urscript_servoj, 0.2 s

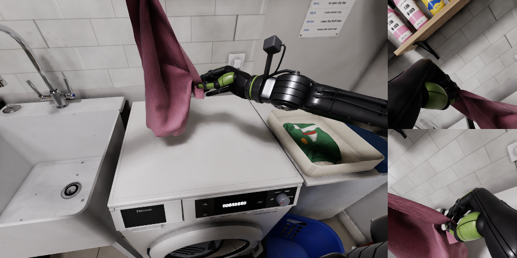R joints 95 76 -87 125 47 -27 126, 511 -182 1095, 38 87 -31, 92 -38 4, 0, tips 15 41 123, 21 56 124, 4 57 125, -12 53 121, -28 55 110. L joints 114 8 -53 82 51 -91 48, 518 -53 1322, 50 -18 -85, -81 26 -53, 0, tips 13 -40 125, 21 -51 126, 4 -50 126, -13 -47 122, -28 -49 110. Torso joints 342. Base. Head -18 42. Camera 102 -28 1318, 71 -23 -67, -31 -95 0
servoj([1.6529, 1.3348, -1.5208, 2.1901, 0.8199, -0.4798, 2.2072]) # right
rq_move(255) # right
set_thumb([0.015, 0.041, 0.123]) # right
set_index([0.021, 0.056, 0.124]) # right
set_middle([0.004, 0.057, 0.125]) # right
set_ring([-0.012, 0.053, 0.121]) # right
set_little([-0.028, 0.055, 0.110]) # right
servoj([1.9885, 0.1356, -0.9335, 1.4307, 0.8954, -1.5809, 0.8389]) # left
rq_move(255) # left
set_thumb([0.013, -0.040, 0.125]) # left
set_index([0.021, -0.051, 0.126]) # left
set_middle([0.004, -0.050, 0.126]) # left
set_ring([-0.013, -0.047, 0.122]) # left
set_little([-0.028, -0.049, 0.110]) # left
set_torso([0.342])
set_base([0.000, 0.000, 0.0000])
set_head([-0.3152, 0.7320])

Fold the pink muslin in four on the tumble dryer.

servoj([1.5765, 1.3085, -1.4833, 2.1856, 0.6896, -0.4511, 2.3684]) # right
set_thumb([0.015, 0.044, 0.122]) # right
set_index([0.021, 0.053, 0.124]) # right
set_middle([0.004, 0.056, 0.125]) # right
servoj([1.9947, 0.1293, -0.9360, 1.4131, 0.8904, -1.5746, 0.8290]) # left
set_thumb([0.016, -0.058, 0.118]) # left
set_index([0.021, -0.041, 0.122]) # left
set_middle([0.005, -0.044, 0.123]) # left
set_base([0.000, 0.000, 0.0001])
